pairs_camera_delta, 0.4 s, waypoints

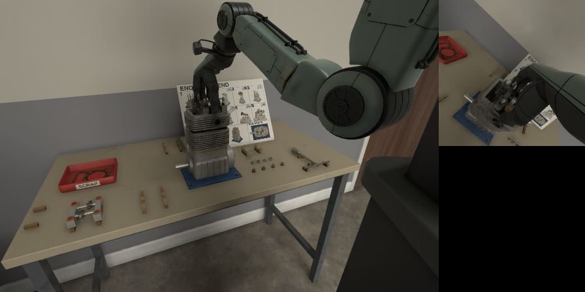R -39 -134 712, 1 89 46, -50 -39 77, 72, tips 20 11 149, 27 106 150, 6 97 150, -17 99 145. Base. Camera 1218, -1 -90 -45

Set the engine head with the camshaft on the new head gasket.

position x=+1 y=+7 z=+3 rotation rx=-0.2 ry=+0.1 rz=-0.1 grip=-15 thumb thumb_x=+1 thumb_y=+39 thumb_z=-7 index index_x=+1 index_y=-22 index_z=-1 middle middle_x=-2 middle_y=-10 middle_z=-2 ring ring_x=+1 ring_y=-6 ring_z=+0 | base forward=+0 left=+0 turn_left=+0.0
